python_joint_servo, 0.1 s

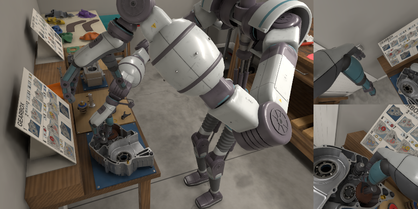R joints 57 24 -67 93 26 -67 51, 716 51 88, 2 4 -100, 97 25 3, 2, tips 21 42 153, 25 73 155, 9 56 79. L joints 75 46 -36 101 54 -100 33, 729 302 521, 0 0 -100, -100 0 0, 119, tips 22 14 152, 30 -130 154, 6 -130 154. Torso joints 567. Base. Camera 773 870 895, -29 -74 -61, -94 35 3
right.servo_j([0.987, 0.415, -1.171, 1.616, 0.454, -1.165, 0.887])
right.gripper.move(0.002)
right.move_thumb(0.021, 0.042, 0.153)
right.move_index(0.025, 0.073, 0.155)
right.move_middle(0.009, 0.056, 0.079)
left.servo_j([1.313, 0.795, -0.629, 1.755, 0.949, -1.741, 0.578])
left.gripper.move(0.119)
left.move_thumb(0.022, 0.014, 0.152)
left.move_index(0.030, -0.130, 0.154)
left.move_middle(0.006, -0.130, 0.154)
torso.move(0.567)
base.move(0.000, 0.000, 0.000)

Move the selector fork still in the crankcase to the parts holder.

right.servo_j([0.991, 0.416, -1.169, 1.621, 0.457, -1.171, 0.886])
right.gripper.move(0.000)
right.move_thumb(0.023, 0.058, 0.147)
right.move_index(0.027, 0.056, 0.148)
right.move_middle(0.009, 0.055, 0.080)
